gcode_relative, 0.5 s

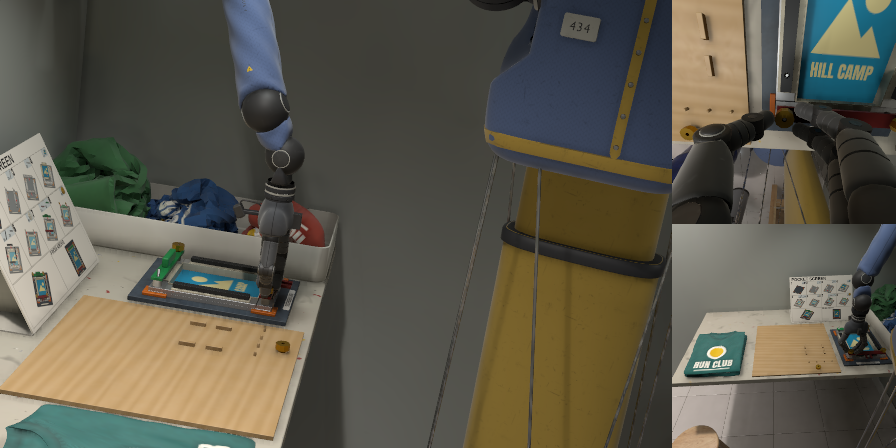R 188 -556 73, 0 0 -100, -95 -30 0, 25, tips 0 -24 176, 15 23 178, -15 23 178. Camera 2032 233 803, -90 -33 -28, -38 91 15

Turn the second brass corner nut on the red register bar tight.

G91 G1 X-1.8 Y1.3 Z0.7 A0.2 B0.0 C50.8 S15.1
M100 (thumb) 0.0 4.6 0.3
M100 (index) 0.0 -5.6 0.0
M100 (middle) 0.0 -5.1 0.0
